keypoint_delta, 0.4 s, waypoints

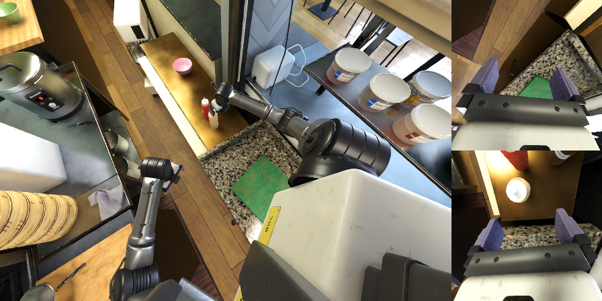R -37 716 537, -18 96 23, 79 0 62, 94. L -229 659 125, 0 100 0, 46 0 89, 94. Base. Camera 1803, 0 93 36, 100 0 0

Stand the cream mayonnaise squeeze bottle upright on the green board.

R458546527528499522472499477 B500500500
